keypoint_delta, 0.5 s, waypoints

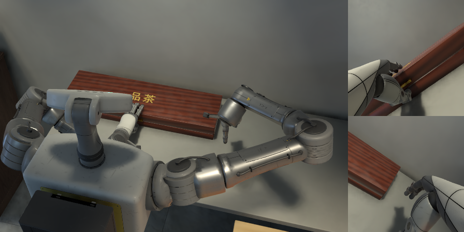R 230 1220 1108, 0 100 0, 32 0 95, 90, tips 10 -2 134, 26 104 136, 7 104 135, -11 43 71. L -143 1350 1245, 13 81 57, -19 58 -79, 72, tips 20 -54 130, 28 -140 120, 6 -144 126, -15 -139 120. Base. Camera 1382, 1 72 70, 100 -2 0

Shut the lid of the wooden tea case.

R500500500499500496502500504t499499500i500500500m500500500r500500499 L500500499501502498502496505t500500500i500500500r500501500 B500500500
